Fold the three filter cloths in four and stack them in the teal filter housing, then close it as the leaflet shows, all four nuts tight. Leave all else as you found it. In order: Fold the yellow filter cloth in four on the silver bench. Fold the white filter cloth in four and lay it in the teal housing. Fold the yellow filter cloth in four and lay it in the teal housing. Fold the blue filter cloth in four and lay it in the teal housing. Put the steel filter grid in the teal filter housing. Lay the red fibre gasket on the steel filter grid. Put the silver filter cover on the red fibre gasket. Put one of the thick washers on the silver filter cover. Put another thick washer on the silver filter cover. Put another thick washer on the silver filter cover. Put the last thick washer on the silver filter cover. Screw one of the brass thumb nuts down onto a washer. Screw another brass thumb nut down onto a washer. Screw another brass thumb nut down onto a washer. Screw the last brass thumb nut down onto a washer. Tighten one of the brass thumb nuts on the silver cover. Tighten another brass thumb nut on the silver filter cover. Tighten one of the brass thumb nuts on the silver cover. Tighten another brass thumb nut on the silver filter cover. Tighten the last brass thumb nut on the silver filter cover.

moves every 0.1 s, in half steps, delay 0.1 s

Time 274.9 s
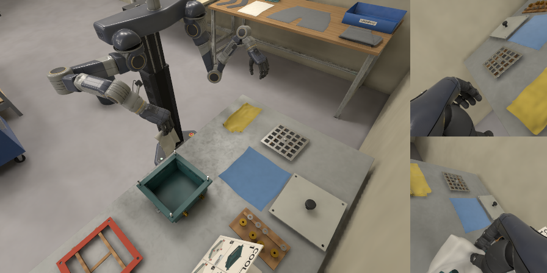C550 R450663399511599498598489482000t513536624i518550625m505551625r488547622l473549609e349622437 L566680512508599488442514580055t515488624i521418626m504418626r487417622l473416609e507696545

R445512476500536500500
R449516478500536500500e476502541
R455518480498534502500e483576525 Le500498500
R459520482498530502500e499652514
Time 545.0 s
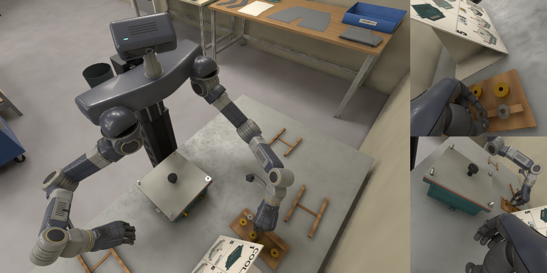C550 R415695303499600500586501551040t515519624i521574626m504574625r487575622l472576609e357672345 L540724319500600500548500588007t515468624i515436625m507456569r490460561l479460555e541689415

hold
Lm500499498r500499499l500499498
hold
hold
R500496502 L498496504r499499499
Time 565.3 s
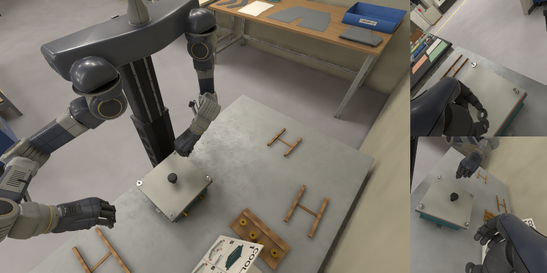C550 R415650303499600500586501551040t515519624i521574626m504574625r487575622l472576609e357627345 L468685385500600500590500543008t515469624i515437625m506455565r490458558l478459552e495675456

L429506565500524500500
L448508550500518500500
L471510531502510500500
L489520514
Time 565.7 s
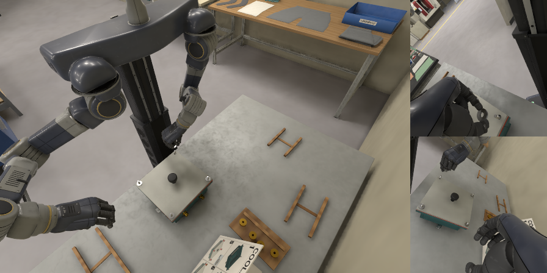C550 R414650303500600500586500551040t515519624i521574626m504574625r487575622l472576609e357627345 L455686397500600499596500529008t515469624i515437625m506455565r490458558l478459552e472671466

L498530506
L500524504
hold
hold
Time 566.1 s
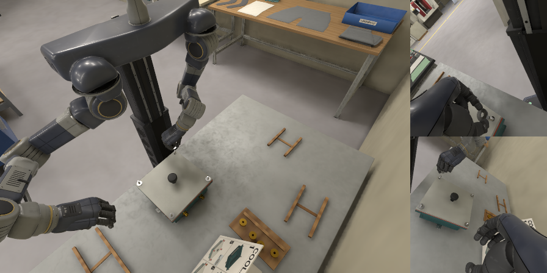C550 R415650303500600500586501551040t515519624i521574626m504574625r487575622l472576609e357627345 L454691398500600500596500528008t515469624i515437625m506455565r490458558l478459552e468669470

Lt499494499i501507498
hold
hold
hold
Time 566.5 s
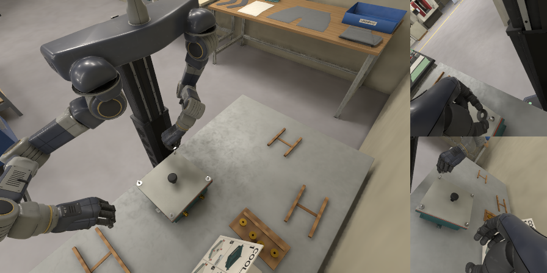C550 R415650303500600500586501551040t515519624i521574626m504574625r487575622l472576609e357627345 L454691398500600500596500528009t514470624i515437625m506455565r490458558l478459552e468669470

L500500502
L500500500t501496499r500499500
Lt501503501i499495502m500501506r500501505l501501504
Lt500500501i499498502m500501510r500502509l501502508
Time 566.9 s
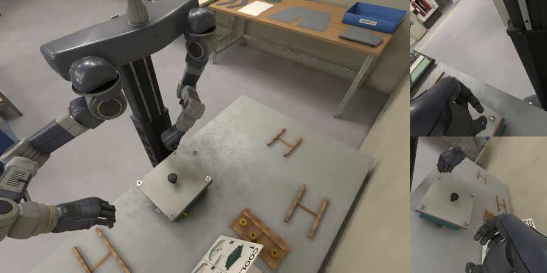C550 R414650303500600500586501551040t515519624i521574626m504574625r487575622l472576609e357627345 L454691397500600500596500528000t515463623i516443624m506455565r490458558l478459552e468669470

L500500502i500500501
Lt500497500i500504500
Lt500496500i500505500
Li500504500
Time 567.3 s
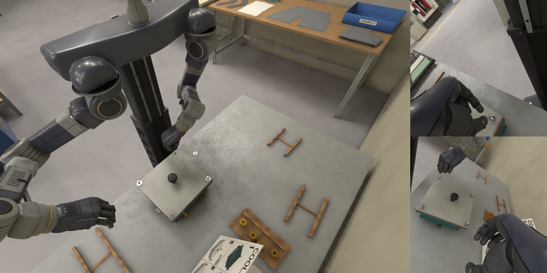C550 R415650303500600500586501551040t515519624i521574626m504574625r487575622l472576609e357627345 L454691397500600500596500528000t515463624i516442625m506456574r490460566l479461560e469669470

Lt500497500i501505500
Lt500499501i500501501
Lt500510503i499488503
Lt500527503i498469502
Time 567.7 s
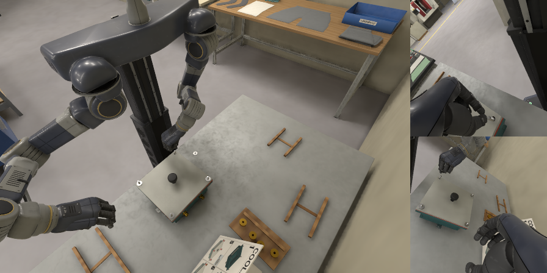C550 R414650303500600500586501551040t515519624i521574626m504574625r487575622l472576609e357627345 L454691397500600500596500528000t515460625i516445627m506456574r490460566l479461560e469669470

Lt501537501i499457498
Lt500539497
Lt500529496
Li501486496
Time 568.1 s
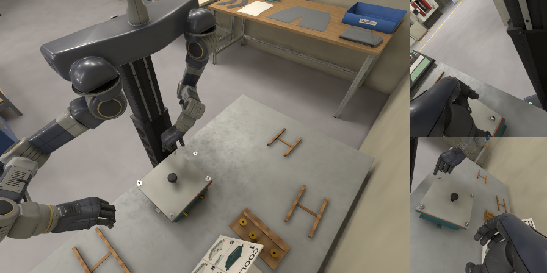C550 R414650303500600500586501551040t515519624i521574626m504574625r487575622l472576609e357627345 L454691397500600500596500528056t515502626i515406627m506456574r490460566l479461560e469669470

Li500489497
hold
Lt500497501i499500500
L506498506500498500500t500485501i500512501
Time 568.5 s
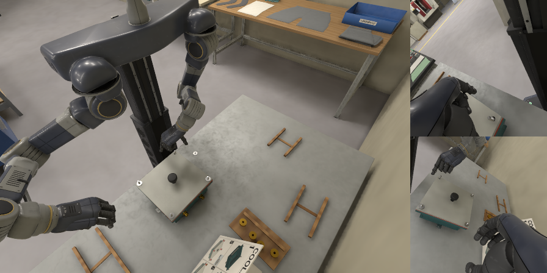C550 R414650303500600500586501551040t515519624i521574626m504574625r487575622l472576609e357627345 L454691397500600500596500528071t515512623i515395624m506456574r490460566l479461560e469669470

L512498512500496500500t500483498i500512501
L519498519500494500500t499486495i500511496
L527498525498492500500t500489489i500510488
L533498529498492500500t501489485i501513483
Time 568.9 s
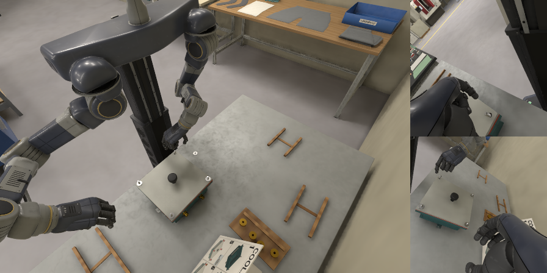C550 R415650303500600500586501551040t515519624i521574626m504574625r487575622l472576609e357627345 L457690400500600500595500532045t515493620i515412623m506456574r490460566l479461560e466667472

L535498533500494498500t501488488i501511487
L535500533502496498500t501491493i502510493
L535502533t500498498i501503499
L537508533500498500500t500499499i500501499
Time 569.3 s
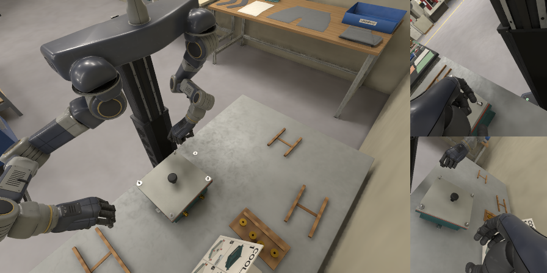C550 R414650303500600500586501551040t515519624i521574626m504574625r487575622l472576609e357627345 L463690406500600500593500535025t516481607i516425608m506456574r490460566l479461560e461663477

L537518535t500498499i500502499m500500499r500500498l500500499
L535526533t500497500i500502500m500501500r500500499e476486503
L533532529t500499500i500502500m500500499e480488499
L525536521i500500501m500500501r500500501
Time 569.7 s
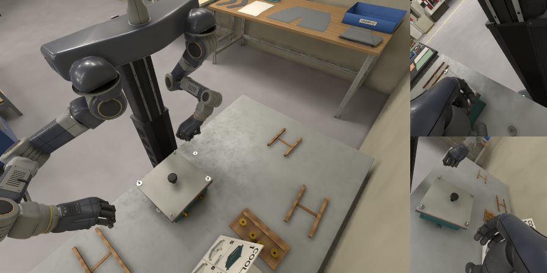C550 R414650303500600500586501551040t515519624i521574626m504574625r487575622l472576609e357627345 L472695413500600500593500536021t516478606i517428607m506457574r490460565l479461559e456660478

L515536513t500499500i500501500m499500500
L506536506t501500500m500500501l500500501
L502538502t500499500
L502540502
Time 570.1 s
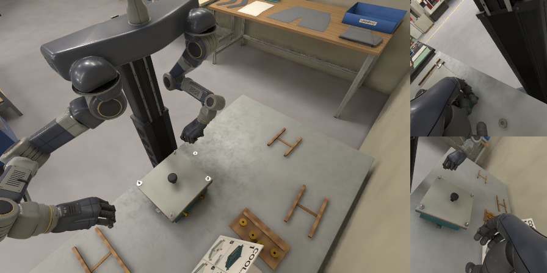C550 R414650303500600500586501551040t515519624i521574626m504574625r487575622l472576609e357627345 L475702415500600500593500536020t517478606i517429607m506456574r490460566l479461559e454658479

L500544504
L500546502
L500548502
L502548502e498502494
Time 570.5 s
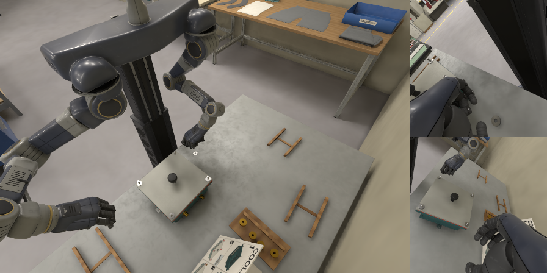C550 R414650303500600500586501551040t515519624i521574626m504574625r487575622l472576609e357627345 L475713415500600500593500536020t516477606i517429607m506456575r490460566l479461560e454658479

L502546502e498502492
L502538502
L500528502
L500516502
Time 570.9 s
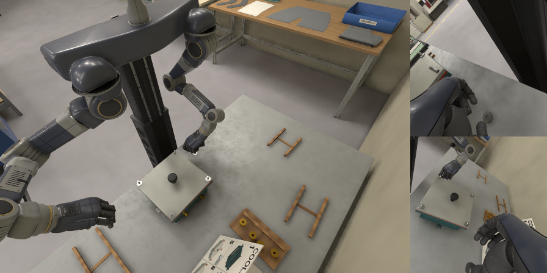C550 R414650303500600500586501551040t515519624i521574626m504574625r487575622l472576609e357627345 L475722415500600500593500536020t516477606i517429607m506456575r490460566l479461560e454659478

hold
hold
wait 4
L502502502
L502506500
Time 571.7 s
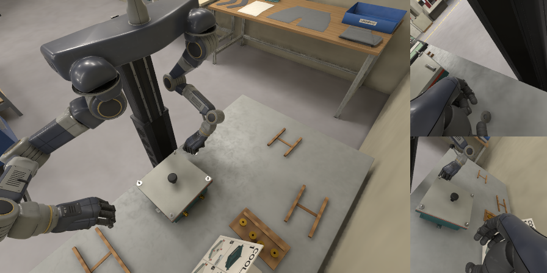C550 R414650303500600500586501551040t515519624i521574626m504574625r487575622l472576609e357627345 L475723415500600500593500536020t516477606i517429607m506456575r490460566l479461560e454659478

L500510500
L500514500
L500514500
L502514500
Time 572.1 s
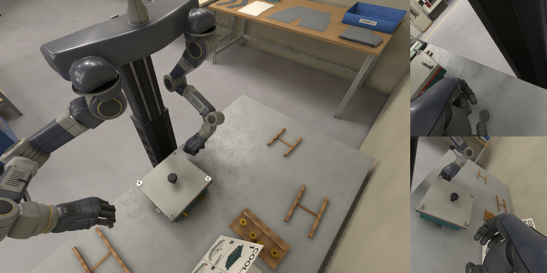C550 R414650303500600500586501551040t515519624i521574626m504574625r487575622l472576609e357627345 L475726415500600500593500536020t516477606i517429607m506456575r490460566l479461560e455659478

L500516500
L500514500
L500510502
L502506502
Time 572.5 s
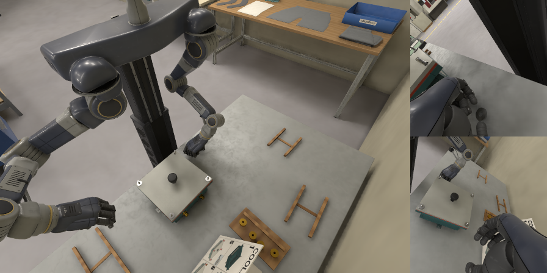C550 R414650303500600500586501551040t515519624i521574626m504574625r487575622l472576609e357627345 L475729415500600500593500536020t516477606i517429607m506456575r490460566l479461560e456660477

L502504502
hold
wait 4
L500502502
hold
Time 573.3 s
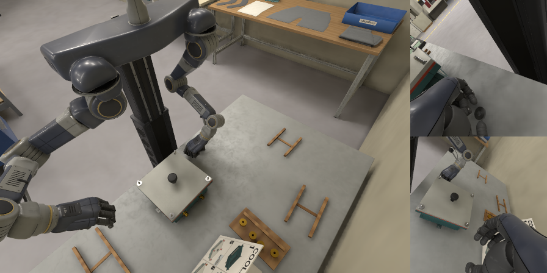C550 R414650303500600500586501551040t515519624i521574626m504574625r487575622l472576609e357627345 L475730415500600500593500536020t516477606i517429607m506456575r490460566l479461560e456660477

hold
L500502500
hold
L502502502
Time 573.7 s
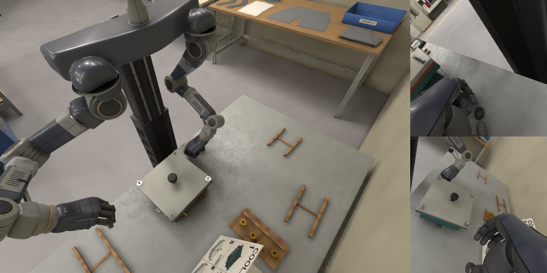C550 R414650303500600500586501551040t515519624i521574626m504574625r487575622l472576609e357627345 L475730414500600500593500536020t516477606i517429607m506456575r490460566l479461560e456660477

hold
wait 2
Lt501496500i501505500
hold
Lt501496500i501505500
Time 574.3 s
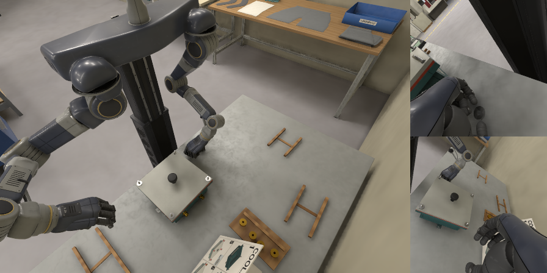C550 R414650303500600500586501551040t515519624i521574626m504574625r487575622l472576609e357627345 L475731414500600500593500536018t517477606i517430607m506456575r490460566l479461560e456660477

Li500505500
Lt500498500i500505500
Lt500498500i500505500
Lt500497500i501505500
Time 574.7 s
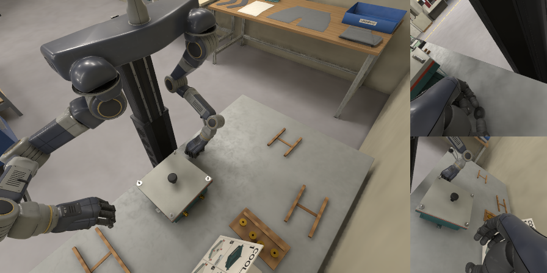C550 R414650303500600500586501551040t515519624i521574626m504574625r487575622l472576609e357627345 L475731414500600500593500536011t517472606i518437608m506456575r490460566l479461560e456660477

L500500502t500496500i500505500
Lt500499499i500501499m500500499l500500499
Lt501496498i501503498m500500497r500500497l500500498
Ll501500497
